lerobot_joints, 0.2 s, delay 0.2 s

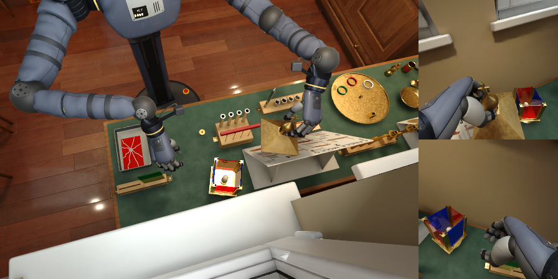R joints 80 40 -89 103 43 -67 100, 617 -114 265, 13 33 -93, 93 -36 0, 22, tips 16 28 124, 22 65 125, 4 65 125, -13 65 121, -28 68 109. L joints 66 34 -34 64 73 -72 7, 712 234 375, -1 -44 -90, -97 23 -10, 21, tips 15 -28 124, 21 -66 125, 4 -62 125, -12 -59 122, -27 -61 109. Torso joints 809. Camera 858 -156 1074, -29 19 -94, 45 89 4
{"right_j1.pos": 80.4, "right_j2.pos": 39.9, "right_j3.pos": -89.4, "right_j4.pos": 102.9, "right_j5.pos": 43.3, "right_j6.pos": -66.8, "right_j7.pos": 100.5, "right_grip.pos": 23, "right_thumb_x.pos": 15.5, "right_thumb_y.pos": 28.5, "right_thumb_z.pos": 124.1, "right_index_x.pos": 21.5, "right_index_y.pos": 65.4, "right_index_z.pos": 125.1, "right_middle_x.pos": 3.6, "right_middle_y.pos": 65.0, "right_middle_z.pos": 125.0, "right_ring_x.pos": -12.5, "right_ring_y.pos": 65.5, "right_ring_z.pos": 121.5, "right_little_x.pos": -27.7, "right_little_y.pos": 67.8, "right_little_z.pos": 109.0, "left_j1.pos": 66.4, "left_j2.pos": 33.5, "left_j3.pos": -33.8, "left_j4.pos": 64.2, "left_j5.pos": 73.2, "left_j6.pos": -71.8, "left_j7.pos": 6.8, "left_grip.pos": 22, "left_thumb_x.pos": 15.0, "left_thumb_y.pos": -27.9, "left_thumb_z.pos": 124.3, "left_index_x.pos": 20.7, "left_index_y.pos": -66.0, "left_index_z.pos": 125.1, "left_middle_x.pos": 4.2, "left_middle_y.pos": -61.6, "left_middle_z.pos": 125.0, "left_ring_x.pos": -12.3, "left_ring_y.pos": -58.9, "left_ring_z.pos": 121.7, "left_little_x.pos": -27.5, "left_little_y.pos": -61.0, "left_little_z.pos": 109.2, "t1.pos": 808.9}

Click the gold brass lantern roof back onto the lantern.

{"right_j1.pos": 80.4, "right_j2.pos": 40.0, "right_j3.pos": -89.4, "right_j4.pos": 102.9, "right_j5.pos": 43.3, "right_j6.pos": -66.8, "right_j7.pos": 100.5, "right_grip.pos": 23, "right_thumb_x.pos": 15.2, "right_thumb_y.pos": 27.7, "right_thumb_z.pos": 124.2, "right_index_x.pos": 21.7, "right_index_y.pos": 65.1, "right_index_z.pos": 125.1, "right_middle_x.pos": 3.6, "right_middle_y.pos": 65.1, "right_middle_z.pos": 125.0, "right_ring_x.pos": -12.5, "right_ring_y.pos": 65.5, "right_ring_z.pos": 121.4, "right_little_x.pos": -27.7, "right_little_y.pos": 67.9, "right_little_z.pos": 108.9, "left_j1.pos": 66.4, "left_j2.pos": 28.2, "left_j3.pos": -37.1, "left_j4.pos": 65.6, "left_j5.pos": 67.9, "left_j6.pos": -69.9, "left_j7.pos": 12.3, "left_grip.pos": 6, "left_thumb_x.pos": 16.8, "left_thumb_y.pos": -42.9, "left_thumb_z.pos": 120.3, "left_index_x.pos": 20.5, "left_index_y.pos": -57.1, "left_index_z.pos": 123.4, "left_middle_x.pos": 4.8, "left_middle_y.pos": -58.3, "left_middle_z.pos": 123.9, "left_ring_x.pos": -12.4, "left_ring_y.pos": -58.8, "left_ring_z.pos": 121.7, "left_little_x.pos": -27.4, "left_little_y.pos": -61.0, "left_little_z.pos": 109.3, "t1.pos": 809.0}
